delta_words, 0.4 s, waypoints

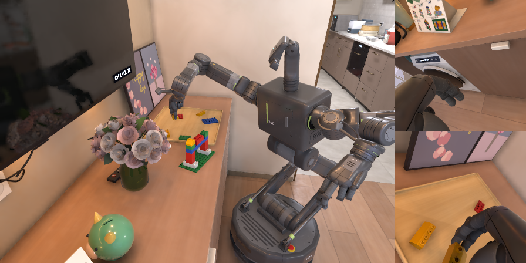R -122 538 1187, -1 100 0, -29 0 96, 25, tips 16 26 124, 24 66 125, 7 66 125, -10 41 58, -21 40 53. L 392 510 546, 0 100 0, 84 0 54, 77, tips 15 0 124, 24 -93 126, 6 -93 125, -10 -40 66, -21 -39 60. Base. Camera 692, 0 47 88, 100 0 0

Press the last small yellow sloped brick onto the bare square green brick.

R right 60 up 30 near 59 ccw 18 tipright 1 close 15t504533487i498484495m499482493r500501498l500501498 L down 1 close 1t500500500i500499500m500500500r500500499l500500500 B500500500
